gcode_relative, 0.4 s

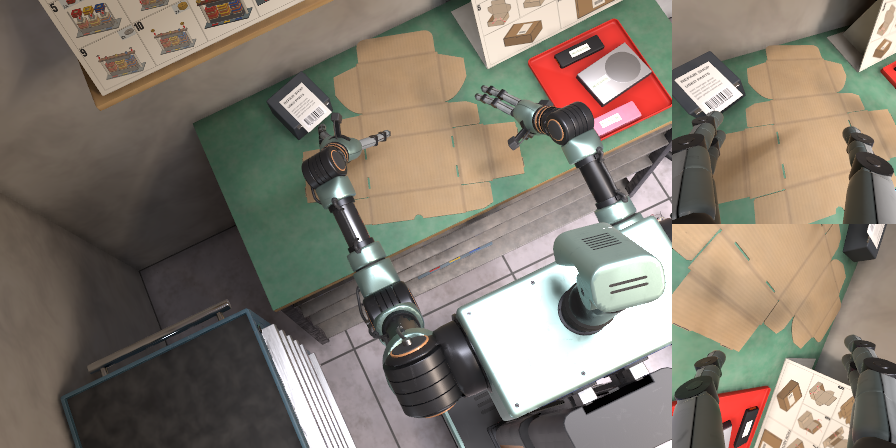R 552 -197 975, 60 22 -77, 67 39 64, 126, tips 0 -75 146, 12 74 147, -12 74 147. L 659 130 998, 50 -42 -76, -53 -84 11, 126, tips 0 75 145, 12 -74 147, -12 -74 147. Base. Camera -18 260 2571, 30 0 -95, -41 -90 -13

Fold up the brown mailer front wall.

T1 G91 G1 X0.9 Y0.5 Z-42.3
T2 G91 G1 X0.5 Y0.1 Z-42.8
